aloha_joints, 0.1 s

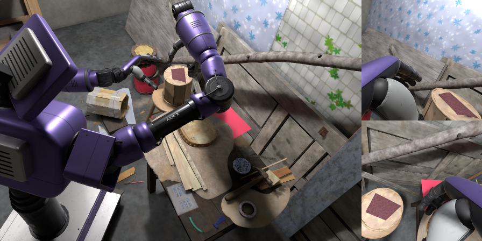R joints 129 49 -96 87 91 -107 114, 843 -467 841, -10 39 -91, 19 -90 -40, 100, tips 26 18 218, 37 144 219, 7 145 220, -22 145 213, -48 149 191. L joints 74 5 -73 84 -6 -42 125, 926 -301 650, 27 -85 -45, -96 -20 -21, 168, tips 26 18 216, 37 -182 218, 7 -183 219, -22 -184 213, -48 -178 181. Torso joints 133. Camera -388 -710 1925, 61 10 -78, 26 -96 8
[1.298, 0.087, -1.280, 1.473, -0.098, -0.734, 2.179, 1.00, 0.026, 0.018, 0.216, 0.037, -0.182, 0.218, 0.007, -0.183, 0.219, -0.022, -0.184, 0.213, -0.048, -0.178, 0.181, 2.253, 0.859, -1.668, 1.523, 1.588, -1.865, 1.982, 0.60, 0.026, 0.018, 0.218, 0.037, 0.144, 0.219, 0.007, 0.145, 0.220, -0.022, 0.145, 0.213, -0.048, 0.149, 0.191, 0.133]

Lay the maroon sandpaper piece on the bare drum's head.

[1.327, 0.155, -1.289, 1.551, -0.025, -0.736, 2.154, 1.00, 0.026, 0.018, 0.216, 0.037, -0.182, 0.218, 0.007, -0.183, 0.219, -0.021, -0.184, 0.213, -0.049, -0.181, 0.181, 2.252, 0.854, -1.668, 1.512, 1.592, -1.870, 1.972, 0.60, 0.026, 0.018, 0.218, 0.037, 0.145, 0.219, 0.007, 0.145, 0.220, -0.022, 0.146, 0.213, -0.048, 0.149, 0.191, 0.133]
